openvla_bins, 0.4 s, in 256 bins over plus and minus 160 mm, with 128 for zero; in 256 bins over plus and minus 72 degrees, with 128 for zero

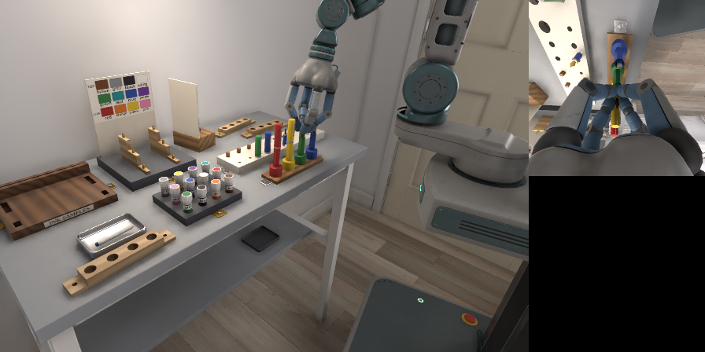R 98 -126 852, -21 93 30, 11 33 -94, 6, tips 0 -12 156, 12 0 156, 0 13 158, -12 0 158. Base. Camera 408, 4 -88 -48

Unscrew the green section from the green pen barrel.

129 128 128 137 89 116 0 128 128 128 128 128 129 128 128 128 128 128 128 128 128 128
